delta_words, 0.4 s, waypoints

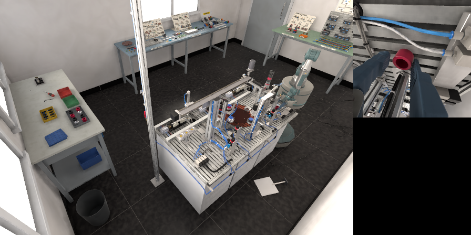R 1139 1419 1677, -42 91 -9, 40 9 -91, 50. Base. Camera 2240, 0 68 73, 100 0 0

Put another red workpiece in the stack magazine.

R right 1 close 22 B500500500
